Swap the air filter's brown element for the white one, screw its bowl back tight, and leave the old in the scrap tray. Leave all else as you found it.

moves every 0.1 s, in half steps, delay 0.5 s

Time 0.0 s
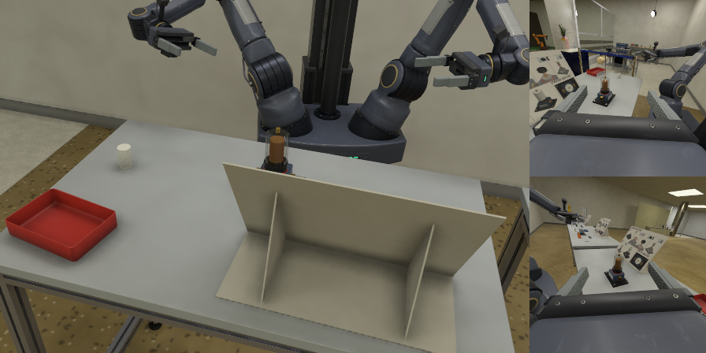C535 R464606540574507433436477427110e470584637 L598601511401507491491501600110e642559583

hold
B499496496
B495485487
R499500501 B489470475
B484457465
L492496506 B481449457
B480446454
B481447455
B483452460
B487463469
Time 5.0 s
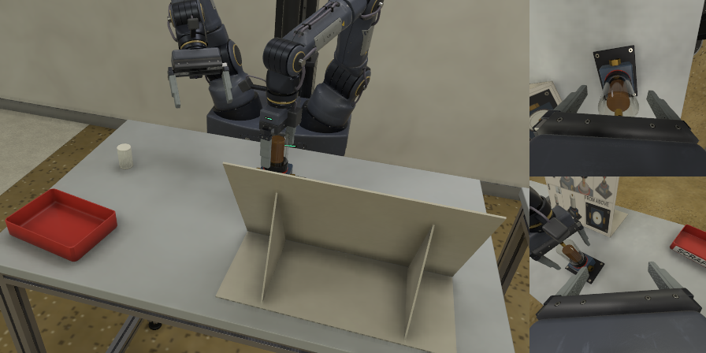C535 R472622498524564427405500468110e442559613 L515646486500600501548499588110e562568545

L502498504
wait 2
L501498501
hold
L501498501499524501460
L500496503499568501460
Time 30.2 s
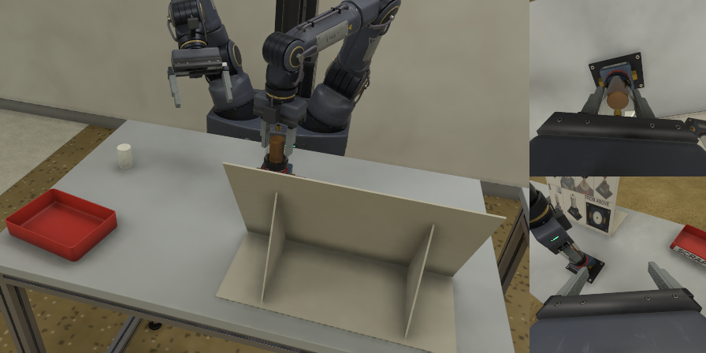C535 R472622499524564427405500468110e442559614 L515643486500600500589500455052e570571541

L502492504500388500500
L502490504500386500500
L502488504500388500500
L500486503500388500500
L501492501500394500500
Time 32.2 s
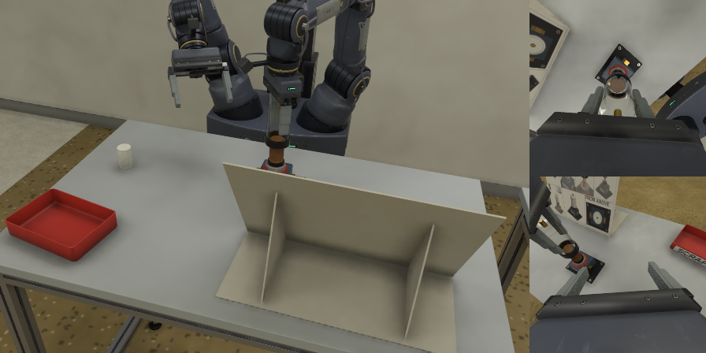C535 R472622499524564427405500468110e442559614 L515627486500600500468500595052e559565551

R518504504500500500462 L513492501493496502500
R535510503501500501500 L525484499489492503500
R544514503e515494481 L532482498487492505500
R540512502503500500500e526490484 L530488498489492503500
R535510503e532488489 L524494498490494502500
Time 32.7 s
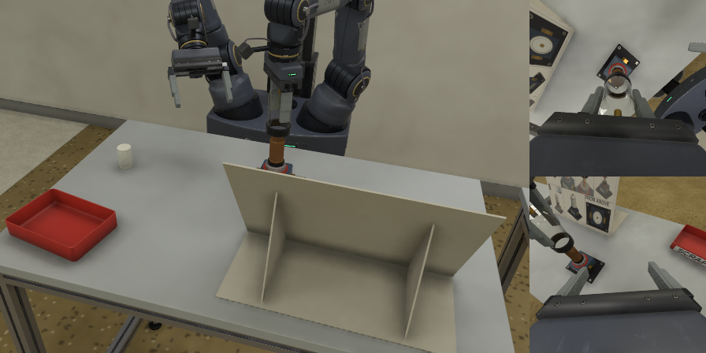C535 R472622499524564427405500468110e442559614 L515621486500600500468500595052e558565552

R528508505e531490491 L520496499493496502500
R527508503e529492492 L521496498493496502500
R528508502501500501500e531494491 L523496499493494502500
R531508502e531494491 L523496499490494502500
R533508503e534494491 L524494501490494502500
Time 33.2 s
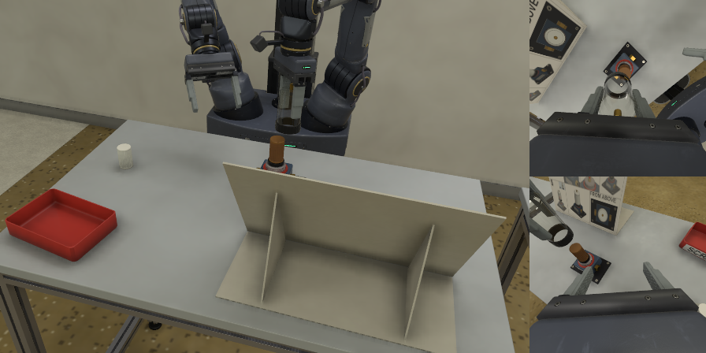C535 R481625499524565428405500468085e445558611 L521619486498600491462508592052e564562556

R555520505501500501500e558490486 L541494497485490505500
R586530505504500501500e590490478 L565494492478486506500
R603538490504500501500e611496461 L580494491473482508500
R598544472504500501500e613506447 L583494491472480506500
R578550450504500501500e600518429 L580494491470480505500
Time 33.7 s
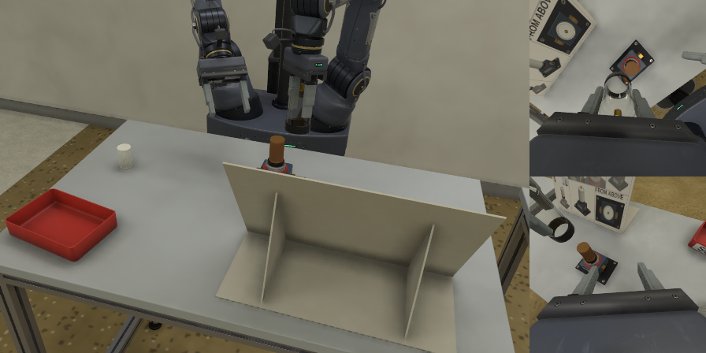C535 R488628499524566429405500468072e453556609 L526618485497599484458513590052e568560560

R555548433504500501500e578526420 L579492492469482507500
R535538434e553528426 L579492492471482508500
R521524448500498500460e532524445 L578492494472482506500
R509512473500498500460e513514468 L568492495476484505500
R501504490500500500460 L552492497482488505500
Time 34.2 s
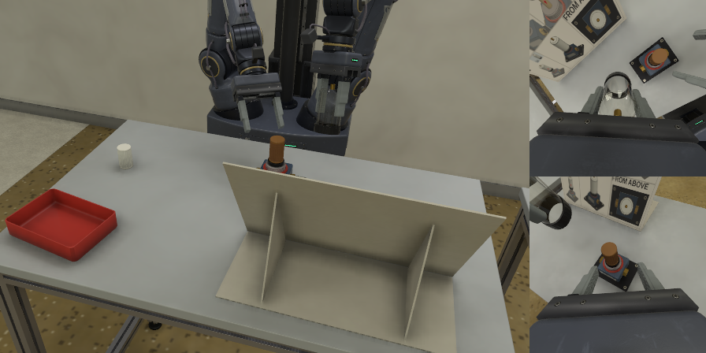C535 R510637495523569431405500468072e476554601 L544617482495593463445528578052e582557571

R497498500499500499460 L531494499489492503500
R497498503499500499460
R497498503500500500460
R500498503500500500500
hold
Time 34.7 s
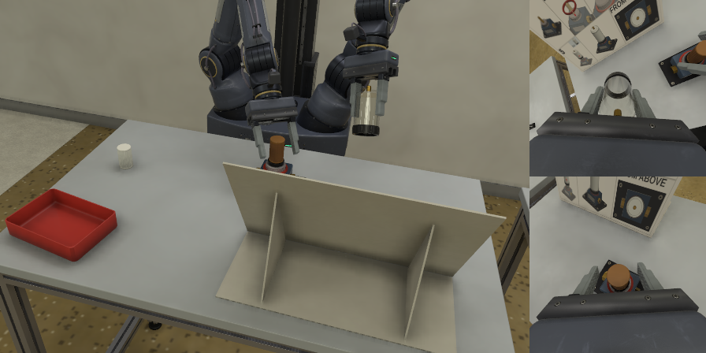C535 R517645482523571433405500468062e489560586 L563616479497581441432541561052e596558584

L499498501
hold
hold
hold
hold
hold
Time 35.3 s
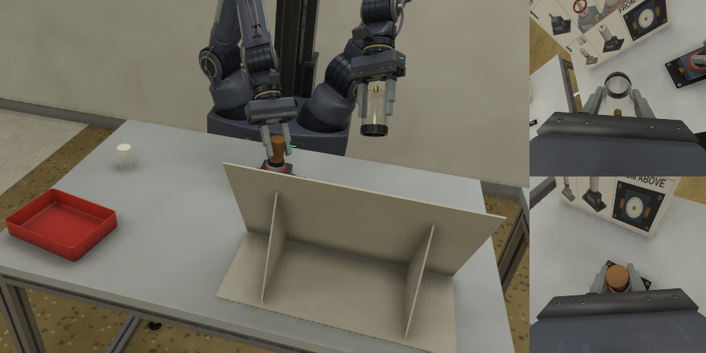C535 R517645482523570433405500468033e489560585 L566615479497579439430542558052e598558586

L496496504
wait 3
R500478503
R497458503e515496525
R493442502500502500500
R483444495500506500500
R451456482500510500500
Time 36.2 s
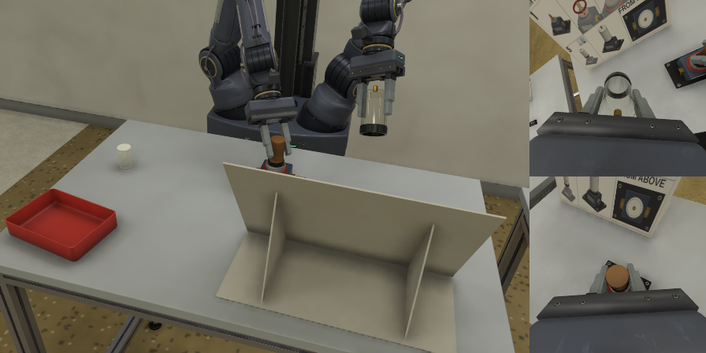C535 R517645482523570433405500468033e489560585 L565615479497579439430542558052e598558586

R420474468500514500500
R400490460500518500500
R396502459500518500500
R394510458499518501500
R396512459497518500500
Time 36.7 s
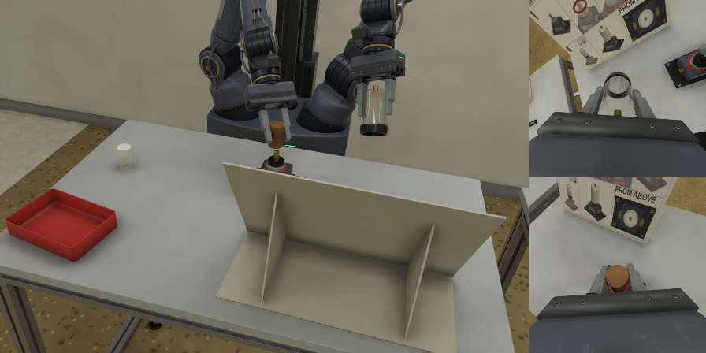C535 R514634481521570432405500470033e492559591 L565615479497579439430542558052e598558586

R393512459499518499500
R393512459500518500500
R396512459500518500500
R396510459499518501500
R393510459499520501500
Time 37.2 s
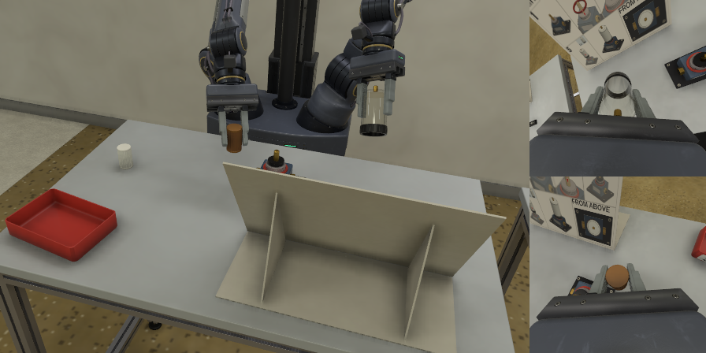C535 R489633470510570430401500485033e487560584 L565615479497579439430542558052e598558586

R394510461500518500500
R394512461500518500500
R396512459497518500500
R396512459497518500500
R397512461500518500500
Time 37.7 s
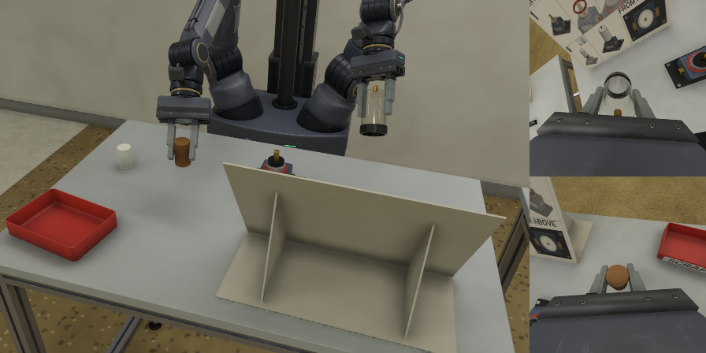C535 R461637459499570429400500501033e479565573 L565615479497579439430542558052e598558586

R394514461500518500500
R394516461499518501500
R400520463499518501500
R414526469499516501500
R437532476497514500500
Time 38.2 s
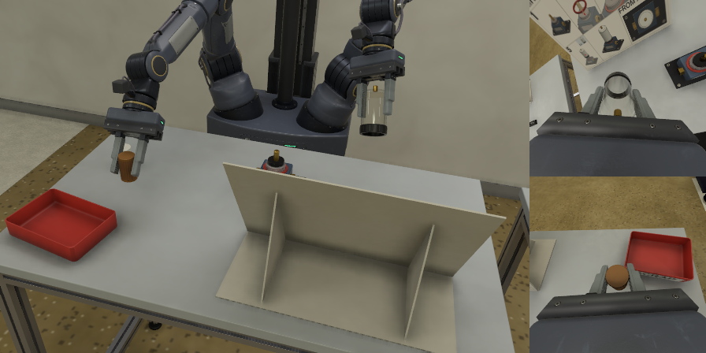C535 R434640448488570430402500517033e472574559 L565615479497579438430542558052e598558586

R463532487499510499500
R483518495
hold
hold
hold
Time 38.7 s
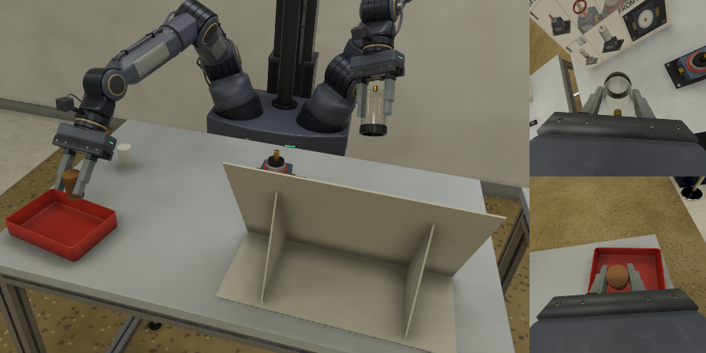C535 R408647439477571433405500533033e462590546 L565615479497579439430542558052e598558586

R500522503
R500544503
R500554503
R500546503
R500534503
R500522503500500500539
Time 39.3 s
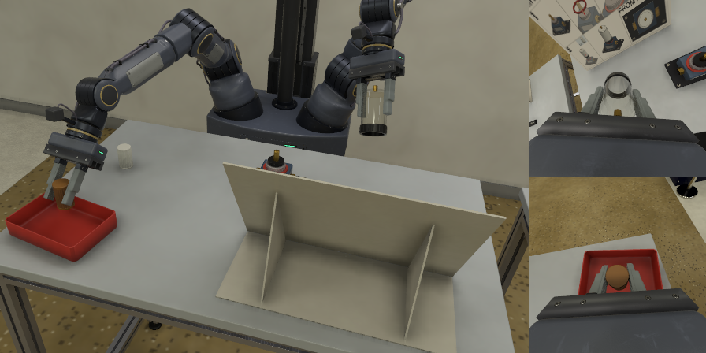C535 R405650437475570433407500536033e459595543 L565615479497579439430542558052e598558586

R500510503
hold
hold
hold
hold
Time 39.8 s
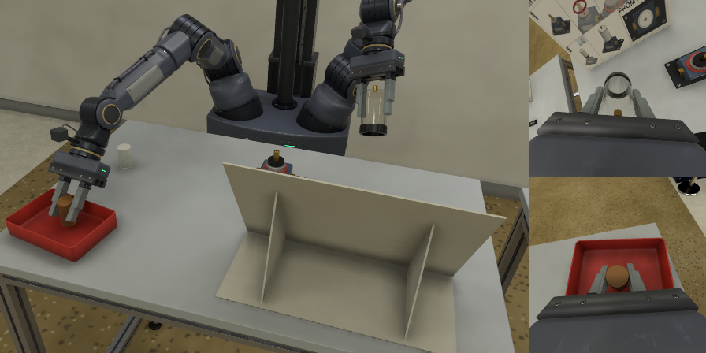C535 R405662437475570434407500536033e459598541 L565615479497579439430542558052e598558586

hold
hold
R503474508
R506448517
R509422531
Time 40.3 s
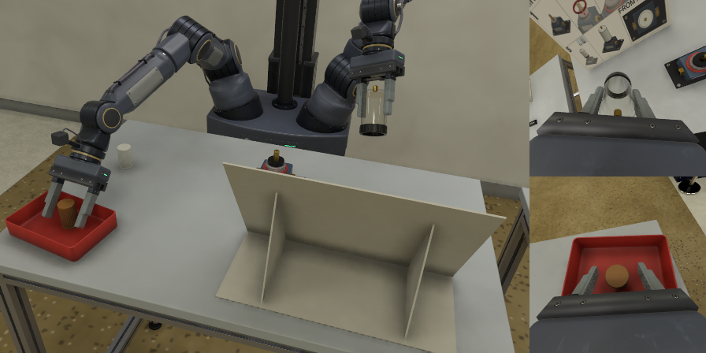C535 R405663437475570434406500535072e458599541 L565615479497579439430542558052e598558586

R513416548501502501500
R519430573
R524460597503504500500
R524486611504504498500
R527502614
R527510614504502498500
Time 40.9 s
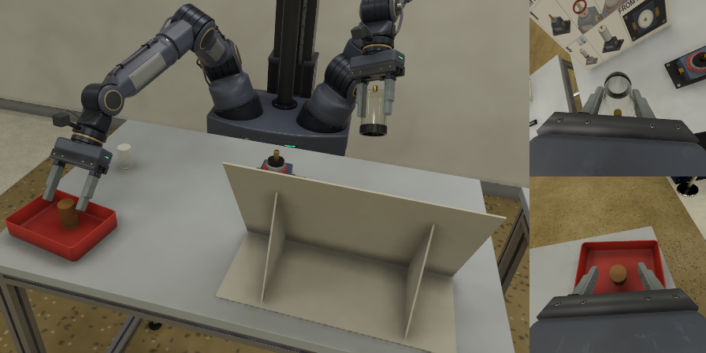C535 R406652442475570433407500535072e460592544 L565615479497579439430542558052e598558586

R527512614504504498500
R527514617504504498500
R526514612504504498500
R526514610
R524514603504504498500
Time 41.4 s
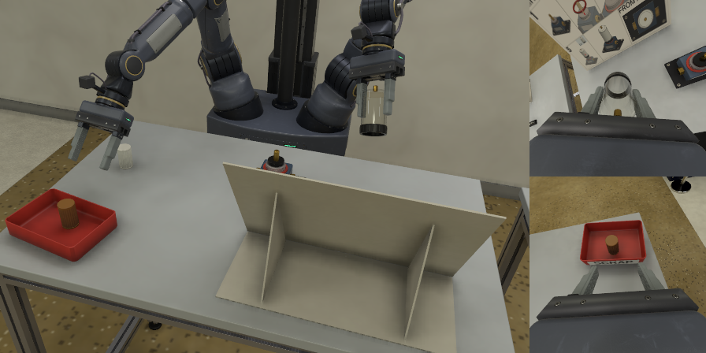C535 R413645467473571435407500538072e467571563 L565615479497579439430542558052e598558586

R518514586
R513510562
R507506534
hold
hold
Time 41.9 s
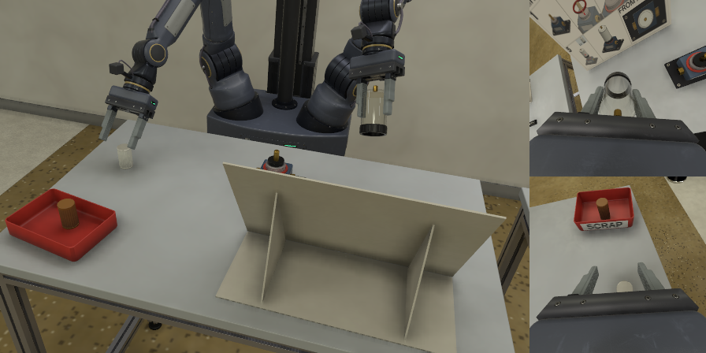C535 R421649496473573438408500540072e469559584 L565615479497579439430542558052e598558586

R499498501
R499500501
R496514493
R490530482
R485546472
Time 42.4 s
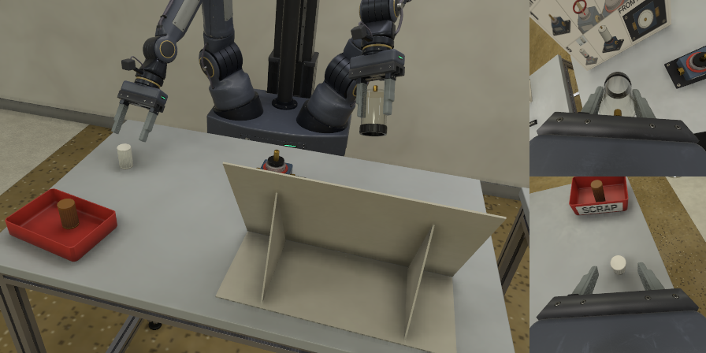C535 R423651506472574439409500541072e469556594 L565615479497579439430542558052e598558586

R485552469
R488546475
R492532482
R497516492
hold
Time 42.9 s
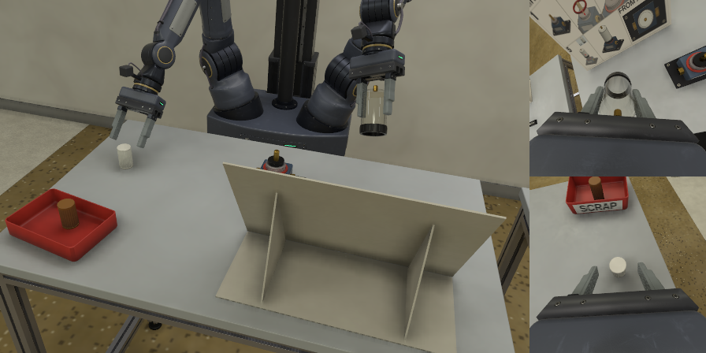C535 R422655503472574439409500541072e466557590 L565615479497579438430542558052e598558586

hold
R501498501501500499460
R500498500501500499460
R500498500500500500460
hold
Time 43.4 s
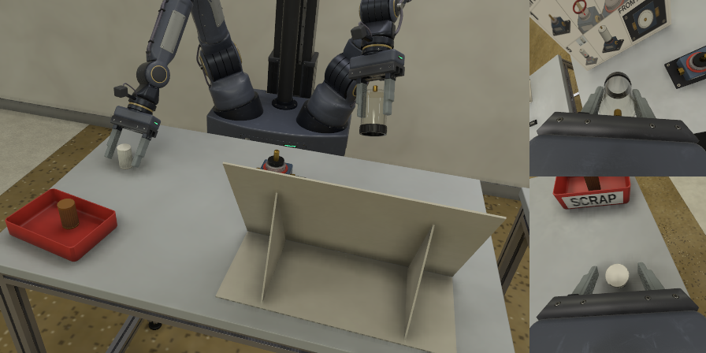C535 R419664498472574439409499541072e457562581 L565615479497579439430542558052e598558586

R500498503500500500460
R500498503500500500460
R500500503499500499467
hold
hold
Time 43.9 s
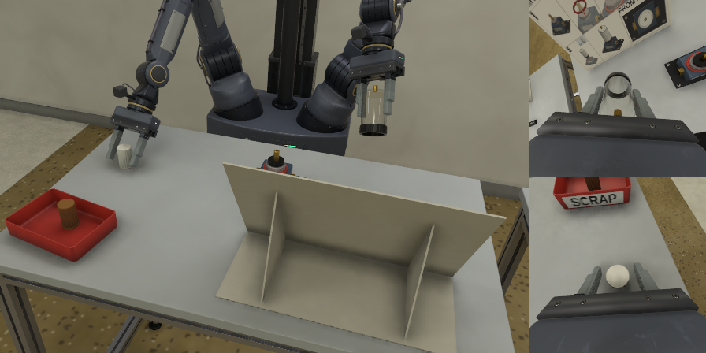C535 R419664498472575440409500541053e457562581 L565615479497579439430542558052e598558586

hold
R508476500501498501500
R521450498500494500500
R548428493499488501500
R569422491500482500500
